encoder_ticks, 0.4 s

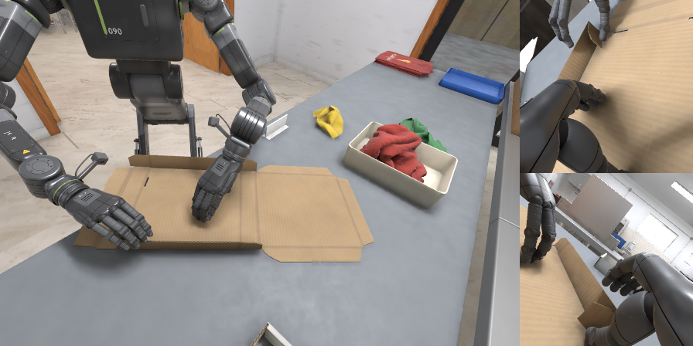R joints 58 20 -75 64 -35 11 92, 617 43 43, 38 52 -77, 45 62 64, 58, tips 15 9 125, 21 83 125, 4 83 125, -12 84 121, -28 85 109. L joints 32 32 -22 90 58 -72 -30, 518 210 15, 3 -1 -100, -65 76 -3, 96, tips 15 9 122, 21 -106 124, 4 -106 125, -13 -107 122, -28 -103 103. Torso joints 293. Base. Camera 933 202 526, -69 21 -69, 19 98 11
2706,2278,1191,2776,1652,2172,3100,58,15,9,125,21,83,125,4,83,125,-12,84,121,-28,85,109,2410,2411,1793,3074,2707,1224,1702,96,15,9,122,21,-106,124,4,-106,125,-13,-107,122,-28,-103,103,293,0,0,2048

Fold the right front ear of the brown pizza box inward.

2708,2266,1194,2758,1654,2180,3099,56,17,12,125,21,83,125,4,82,125,-12,83,121,-27,86,109,2399,2406,1786,3058,2700,1231,1698,96,19,8,123,21,-106,124,2,-109,126,-13,-106,122,-29,-105,102,293,0,0,2048
